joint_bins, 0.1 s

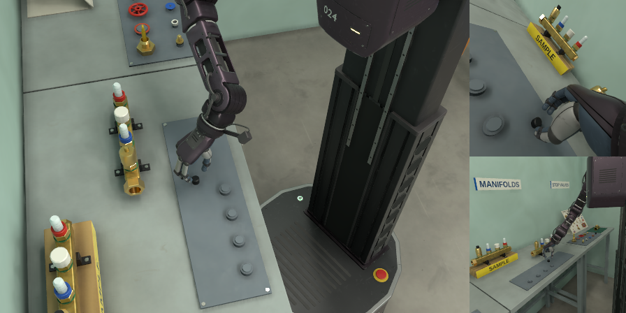R joints 28 45 -83 109 -5 -67 92, 373 -138 46, 0 0 -100, 100 -10 0, 30, tips 13 18 105, 20 61 105, 5 61 106, -9 33 55, -18 33 50. Torso joints 850. Base. Camera 786 499 1123, -38 -46 -80, -77 63 0

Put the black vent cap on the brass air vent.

126 126 128 122 125 132 129 97 128 128 128 128 128 128 128 128 128 128 128 128 128 128 128 128 128 128 128
